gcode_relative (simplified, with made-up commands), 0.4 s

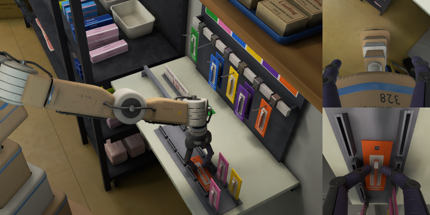R 296 -705 24, -17 -19 -97, 76 -65 0, 15, tips 0 -17 147, 0 15 146. L 283 -26 437, 0 0 -100, 0 -100 0, 126, tips 0 75 146, 0 -74 147. Base. Camera -442 -917 1124, 61 30 -73, 45 -89 1

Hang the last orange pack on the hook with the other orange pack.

T1 G91 G1 X4.8 Y5.5 Z8.5 A0.0 B0.0 C0.0 S0.8
